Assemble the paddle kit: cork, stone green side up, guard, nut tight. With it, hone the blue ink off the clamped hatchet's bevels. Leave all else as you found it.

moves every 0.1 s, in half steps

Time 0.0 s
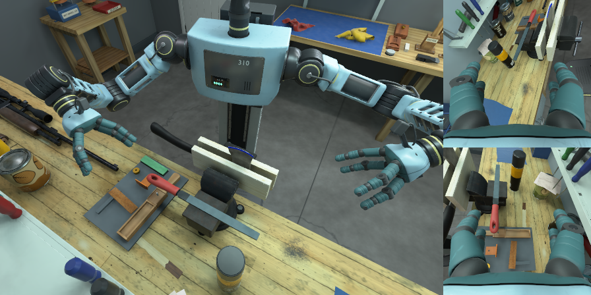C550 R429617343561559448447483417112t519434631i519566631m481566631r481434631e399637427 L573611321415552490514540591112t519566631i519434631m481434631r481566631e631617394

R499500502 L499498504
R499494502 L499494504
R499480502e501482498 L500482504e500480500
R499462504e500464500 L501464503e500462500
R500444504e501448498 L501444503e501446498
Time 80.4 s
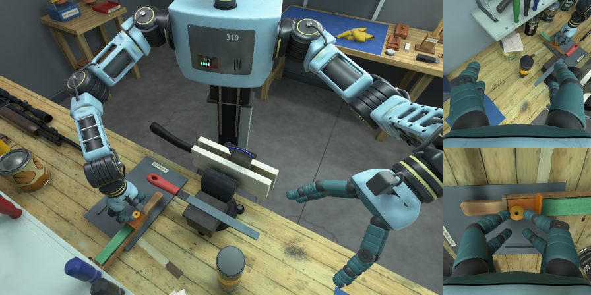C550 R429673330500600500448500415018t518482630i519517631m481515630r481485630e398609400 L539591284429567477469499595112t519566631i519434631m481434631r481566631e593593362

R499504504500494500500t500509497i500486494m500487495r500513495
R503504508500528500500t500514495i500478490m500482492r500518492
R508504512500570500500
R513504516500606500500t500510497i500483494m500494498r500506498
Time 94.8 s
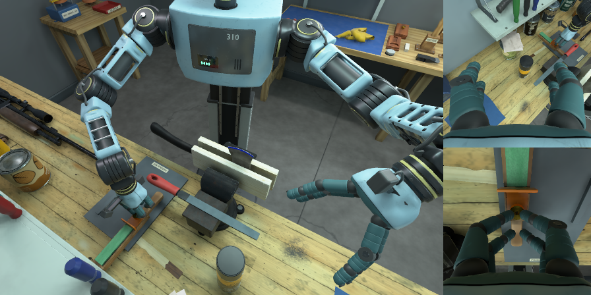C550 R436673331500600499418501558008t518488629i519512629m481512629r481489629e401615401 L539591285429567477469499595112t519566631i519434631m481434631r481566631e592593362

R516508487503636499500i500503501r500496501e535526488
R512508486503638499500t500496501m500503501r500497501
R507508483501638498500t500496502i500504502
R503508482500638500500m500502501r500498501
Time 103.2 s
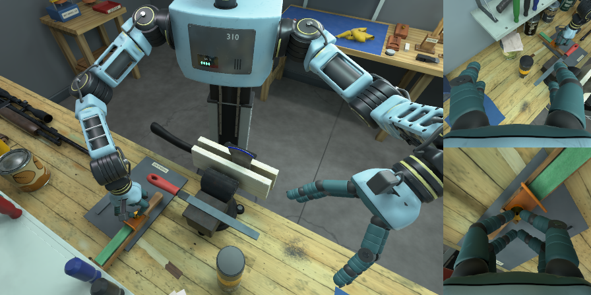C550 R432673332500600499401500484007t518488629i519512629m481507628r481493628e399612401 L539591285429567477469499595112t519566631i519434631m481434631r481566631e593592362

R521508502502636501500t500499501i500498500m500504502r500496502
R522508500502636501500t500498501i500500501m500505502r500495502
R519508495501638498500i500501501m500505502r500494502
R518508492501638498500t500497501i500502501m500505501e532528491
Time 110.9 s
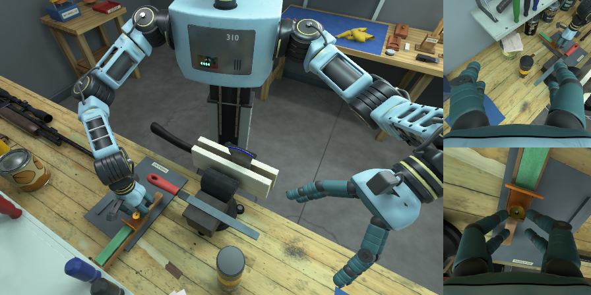C550 R434673332500600499401500512026t518479631i519521631m481521631r481479631e400613401 L539591284429567477469499595112t519566631i519434631m481434631r481566631e593593362

R486510503500426500500
R495510502500466500500i500499500m500499500
R499510502
Rt500502499i500496499m500497499r500503499
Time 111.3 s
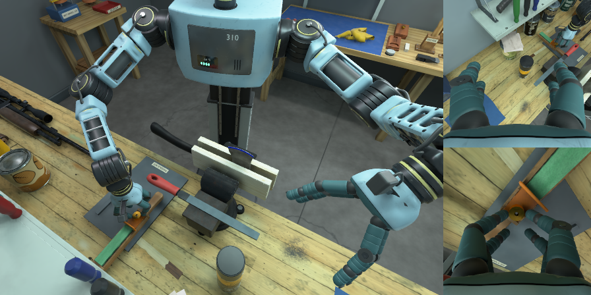C550 R432674332500600500402500480025t518479631i519521631m481521631r481479631e399612401 L539591284429567477469499595112t519566631i519434631m481434631r481566631e593593362

Rt500508498i500487496m500488497r500512497
R499500504500500500500t500503499i500495498m500496499r500504499
Rt500508497i500487495m500488496r500511496
Rt500513495i500479491m500484493r500516493
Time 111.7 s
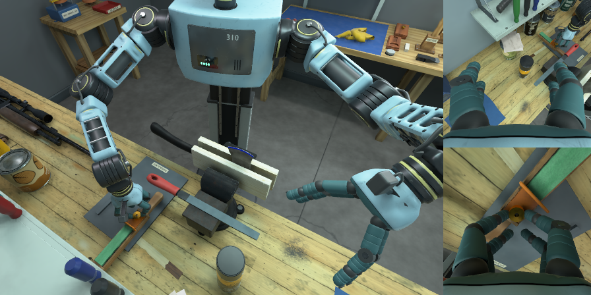C550 R432675332500600500402500480020t518481630i519518630m481513629r481486629e399612401 L539591284429567477469499595112t519566631i519434631m481434631r481566631e593593362

Rt500511496i500483493m500488495r500512495
Rt500514495i500478491m500489495r500511495
R501500503t500513495i500480491m500492496r500508496
Rt500514495i500478491m500491496r500509496
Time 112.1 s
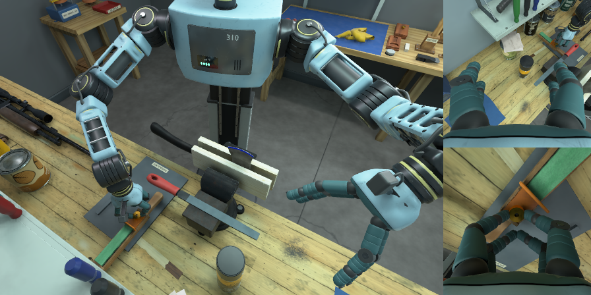C550 R432675332500600500402500480018t518482630i519517630m481506626r481494626e399612401 L539591284429567477469499595112t519566631i519434631m481434631r481566631e593593362

R501504503t500513496i500480492m500493497r500507497
R499506502t500520491i500469484m500483490r500518490
R499510502t500526487i500461475m500475482r500526482
R501512503500516500500r500525483
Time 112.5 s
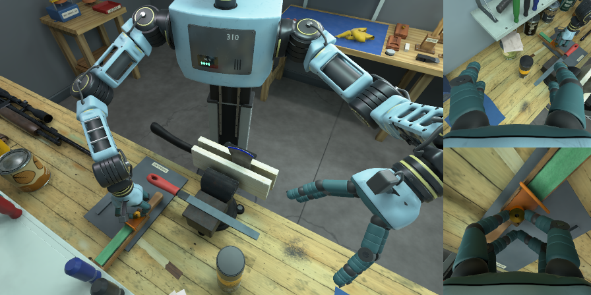C550 R432675332500600499402500480017t518484629i519517630m481505626r481495626e399613401 L539591285429567477469499595112t519566631i519434631m481434631r481566631e593593362

R506512502500542500500m500475483
R510512502502566501500i500462476e515520500
R512512503503582499500r500523484
R513512501503588499500
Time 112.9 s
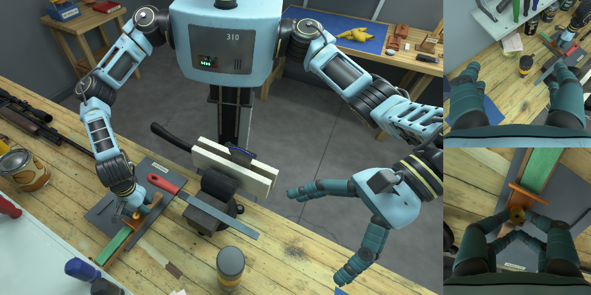C550 R434676332500600499401500516016t518484629i519516630m481505626r481495626e401615401 L539591285429567477469499595112t519566631i519434631m481434631r481566631e592593362

R513510499503588499500
R512510498503588499500
R510510496503588499500
R508510497502574501500
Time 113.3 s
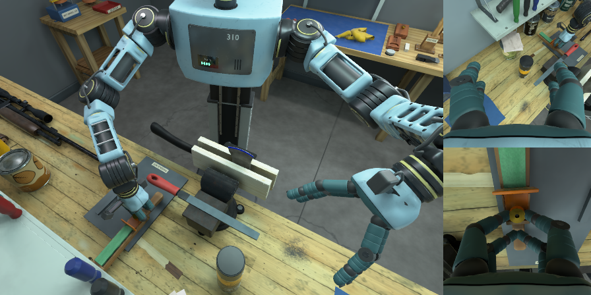C550 R436676331500600499421500561016t518484629i519517630m481505626r481495626e403617400 L539591285429567477469499595112t519566631i519434631m481434631r481566631e592593362

R505510498502548501500
hold
hold
R499510504501502498500
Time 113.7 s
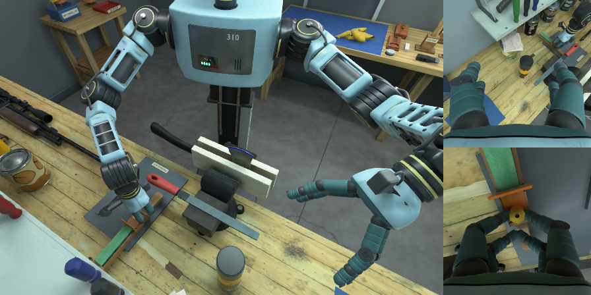C550 R437676330499600499431500572016t518484629i519517630m481505626r481495626e404617400 L539591285429567477469499595112t519566631i519434631m481434631r481566631e592593362

hold
hold
hold
R503510499501532498500
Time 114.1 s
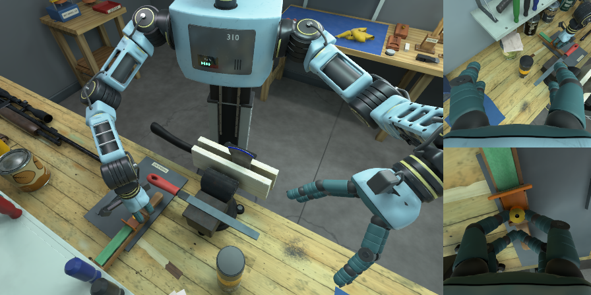C550 R437676330499600499431500573016t518484629i519517630m481505626r481495626e404617400 L539591285429567477469499595112t519566631i519434631m481434631r481566631e592593362

R504510495501560498500
R504510495503560499500
hold
hold
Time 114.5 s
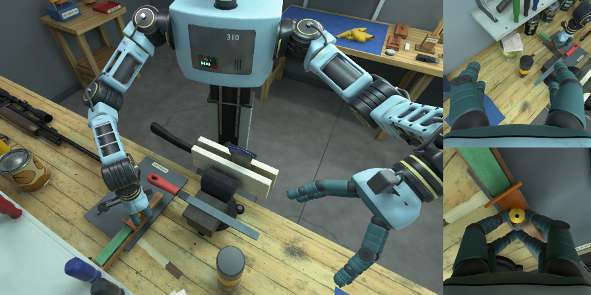C550 R437676329499600500454500589017t518484629i519517630m481505626r481495626e406618399 L539591285429567477469499595112t519566631i519434631m481434631r481566631e592593362

hold
hold
hold
R500510500501518498500
R501510498501532498500
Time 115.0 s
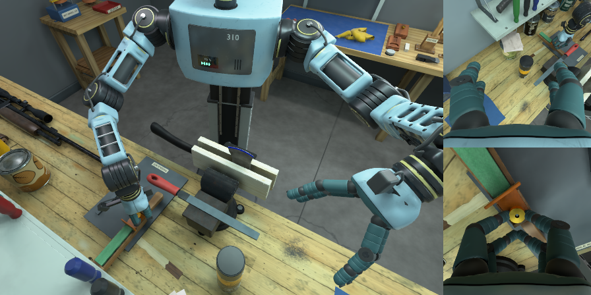C550 R438676329499600500459500591017t518484629i519517630m481505626r481495626e406618399 L539591285429567477469499595112t519566631i519434631m481434631r481566631e592593362

R501510498501532498500
hold
hold
hold
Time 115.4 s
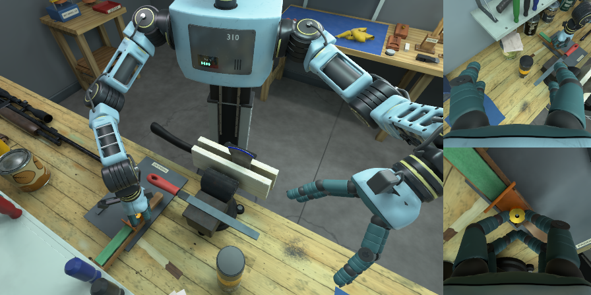C550 R438676328499600500469500595017t518484629i519517630m481505626r481495626e407619399 L539591285429567477469499595112t519566631i519434631m481434631r481566631e592593362

R499510504501502498500
Rt501524489
R499510504501496498500t501521491i499466481m500481488r500519488
R498508506501484498500t501518493i499470484m500484491r500515491
R497506507501478498500t500509497i500484494m500492496r500508496
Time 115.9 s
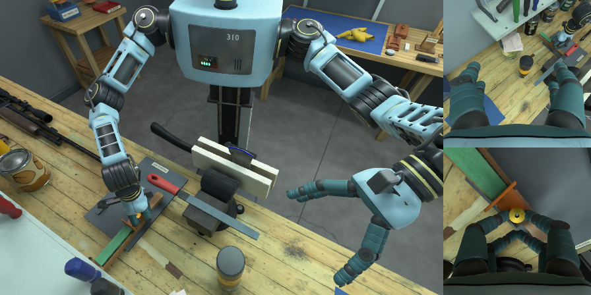C550 R438676329499600499464500593017t519483629i519517630m481505626r481495626e407619399 L539591285429567477469499595112t519566631i519434631m481434631r481566631e592593362

R497502507501478498500t499500500i500499500m500499500r500501500
R498498506501484498500t499498500i500502500m500502500r500498500
R499494504i500502500
R499486504
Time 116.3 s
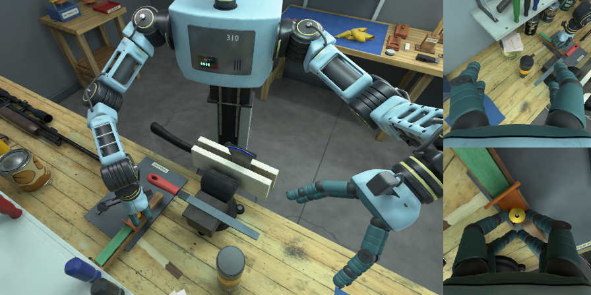C550 R438675329500600500457500590022t518481630i519519630m481508627r481493627e406618399 L539591284429567477469499595112t519566631i519434631m481434631r481566631e592593362

R499478504500496500500t500499500
R499478504
R499484504
Rt501501500i500501500m500508502r500492502
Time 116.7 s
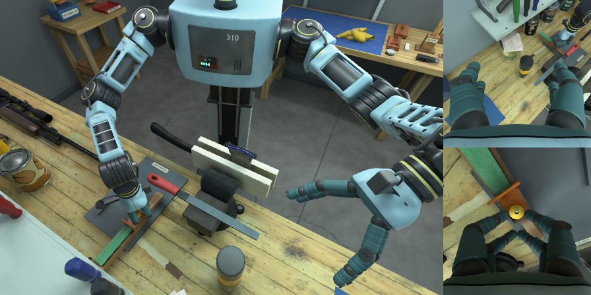C550 R437672329499600500455500589023t518480630i519519630m481508627r481492626e405617399 L539591284429567477469499595112t519566631i519434631m481434631r481566631e593593362

R499496502t501500501m500510503r500490503
Rt501499501m500511503r500489503
Rt500498501i500501501m500508503r500492503
Ri500501501
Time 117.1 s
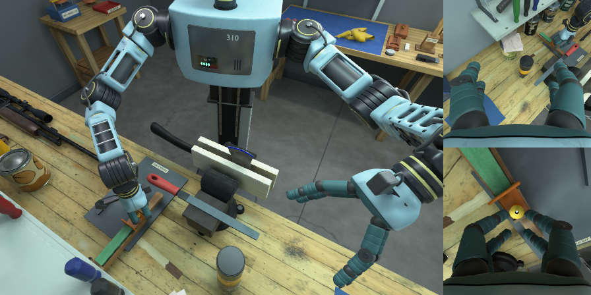C550 R437672329499600500455500589025t518479631i519521631m481520631r481481630e405617399 L539591284429567477469499595112t519566631i519434631m481434631r481566631e593593362

Rm500503501r500497501
R499500504501492498500
R494500509501452498500
R488500513500406500500e489492506
R483500515500370500500
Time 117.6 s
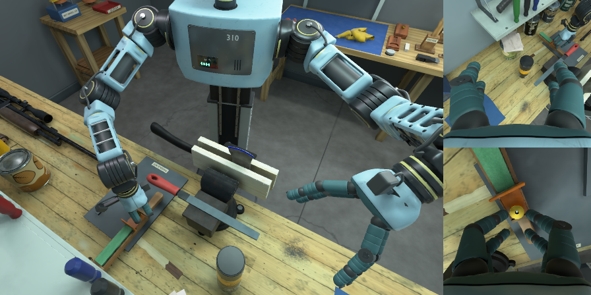C550 R437672330500600500437500577026t518479631i519521631m481521631r481479631e404616399 L539591284429567477469499595112t519566631i519434631m481434631r481566631e593593362

R481502516500354500500
R478504513500350500500
R475506507500356500500
R483508504501396498500
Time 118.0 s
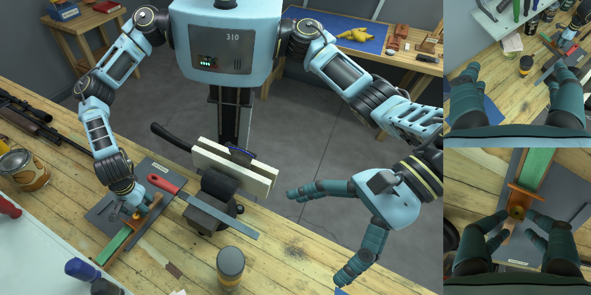C550 R433673332500600500400500504026t518479631i519521631m481521631r481479631e400613401 L539591284429567477469499595112t519566631i519434631m481434631r481566631e593592362

R490510503i500499500m500499500
R497510503t500503499i500493498m500494499r500505499
R499508502t500503500i500497500m500498500r500502500
Rt500506499i500490497m500491498r500509498
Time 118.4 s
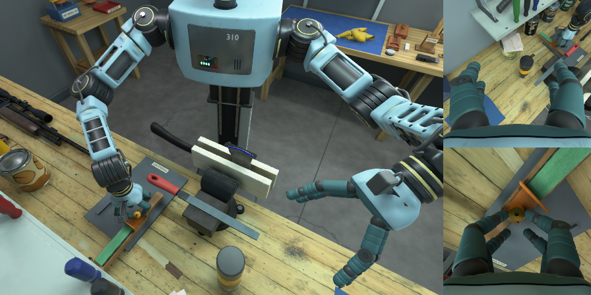C550 R432675332500600501402500480022t518480630i519519631m481518631r481481630e400613401 L539591284429567477469499595112t519566631i519434631m481434631r481566631e593592362

Rt500511496i500482493m500483493r500517494
Rt500514495i500477490m500480491r500520492
Rt500512495i500480491m500487494r500513494
R499500502t500513496i500479492
R499502502t500510497i500483494m500497499r500503499
R499504502t500506499i500489497m500503502r500497502
R499506502m500502502
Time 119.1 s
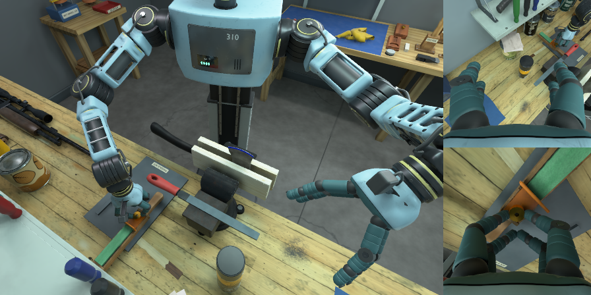C550 R432675332500600500402500480020t518482630i519518631m481507627r481492627e400613401 L539591285429567477469499595112t519566631i519434631m481434631r481566631e593592362

R499510502t500511497i500481493m500494498r500506498
R499514502500504500500t500518493i500472487m500484492r500516492
R504514501500528500500t501520491i500469484m500482489r500518489
R508514501500556500500t501521490i500468482m500482488r500519488
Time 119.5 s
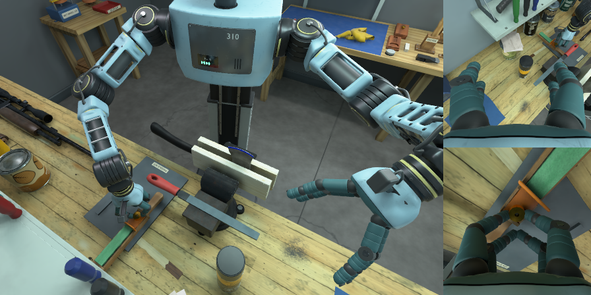C550 R433676332500600500401500488017t518483630i519517630m481505627r481494627e400613401 L539591285429567477469500595112t519566631i519434631m481434631r481566631e593592362

R513512501500578500500t501522490i500466481m500480487r500520487
R512512498502584501500t500520491
R507510499502564501500r500520487
hold
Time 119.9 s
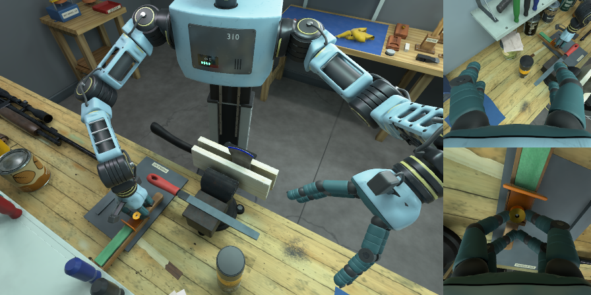C550 R435676331499600499404500528016t517484629i519516630m481505627r481495627e401615401 L539591284429567477469499595112t519566631i519434631m481434631r481566631e592592362

hold
hold
hold
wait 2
R504510501503534499500
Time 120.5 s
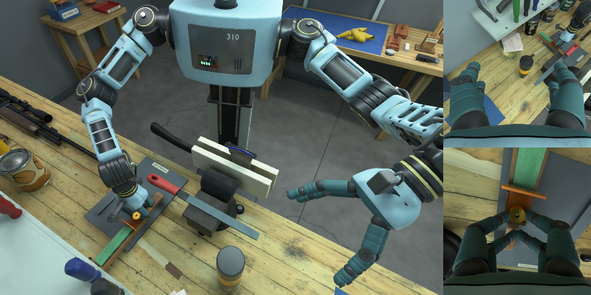C550 R435676331499600499405500531016t517484629i519516630m481505627r481495627e401615401 L539591285429567477469499595112t519566631i519434631m481434631r481566631e593592362

R507510499503562499500e519518497
R507510499503562499500t502521491i499466481m500480487
hold
hold
